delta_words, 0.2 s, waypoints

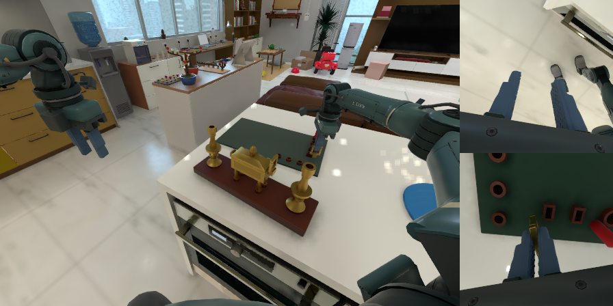R 337 412 566, 1 100 0, 19 -1 98, 6. L -324 261 343, 0 100 0, 97 0 -23, 38. Base. Head -22 38. Camera 485, 0 62 79, 100 0 0

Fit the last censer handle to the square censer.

R left 17 up 33 near 6 ccw 3 close 6 L right 0 B500500500
